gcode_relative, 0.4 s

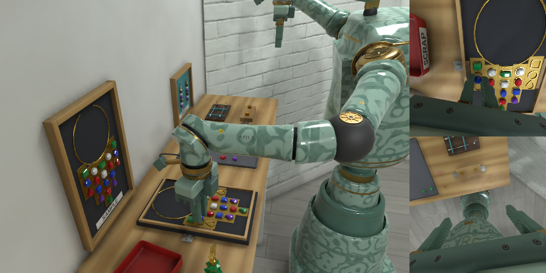R 333 -100 300, 0 0 -100, 0 -100 0, 110. L 465 558 42, -1 0 -100, -27 -96 0, 14. Base. Camera 301 1080 558, 23 -84 -49, -97 -25 -4

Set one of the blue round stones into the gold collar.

T2 G91 G1 X-0.2 Y-0.1 Z-9.6 A0.0 B0.0 C0.0 S8.0
